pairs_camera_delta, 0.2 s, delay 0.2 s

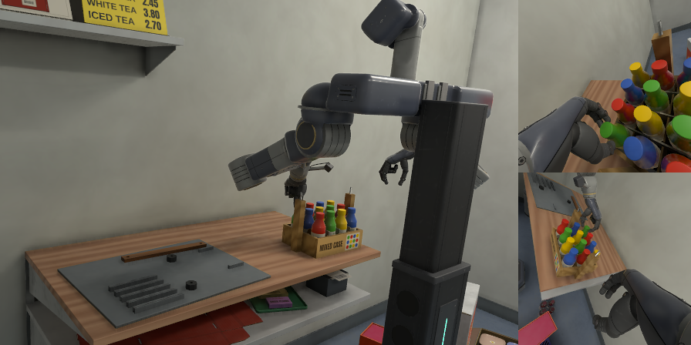R 532 36 1738, -8 98 19, -98 -11 16, 38, tips 15 21 124, 24 73 125, 7 73 125, -9 40 66, -21 39 60. L 146 126 1634, -6 98 19, 0 19 -98, 30, tips 14 -24 124, 25 -70 125, 6 -68 125, -11 -43 56, -22 -42 51. Base. Camera 564, 8 -98 -19

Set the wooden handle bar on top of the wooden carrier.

R: position x=+0 y=+0 z=+0 grip=+1 thumb thumb_x=+0 thumb_y=+0 thumb_z=+0 index index_x=+0 index_y=-1 index_z=+0 middle middle_x=+0 middle_y=-1 middle_z=+0 ring ring_x=+0 ring_y=+0 ring_z=-1 little little_x=+0 little_y=+0 little_z=-1 | L: position x=-44 y=-7 z=-9 rotation rx=+0.1 ry=-3.6 rz=-0.6 grip=+13 thumb thumb_x=+0 thumb_y=+7 thumb_z=+0 index index_x=-1 index_y=-6 index_z=+0 middle middle_x=+0 middle_y=-8 middle_z=+0 ring ring_x=+0 ring_y=+2 ring_z=+7 little little_x=+0 little_y=+2 little_z=+5 | base forward=+0 left=+0 turn_left=+0.0
